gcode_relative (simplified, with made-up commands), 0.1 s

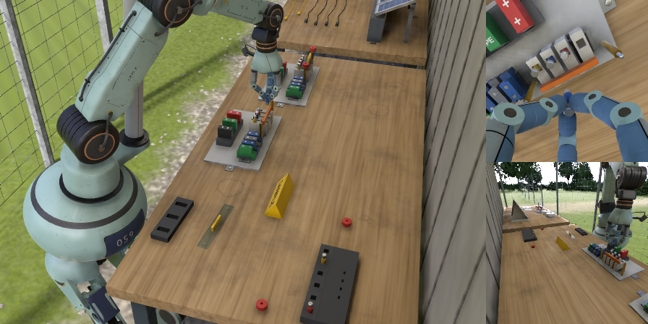R 154 525 136, 4 2 -100, 66 75 4, 5, tips 0 -9 146, 10 5 146, -9 6 146. Base. Camera 895 -664 935, -46 65 -60, 82 57 0

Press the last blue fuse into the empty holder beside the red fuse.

G91 G1 X-3.0 Y2.8 Z0.3 A0.1 B0.1 C0.2 S0.0
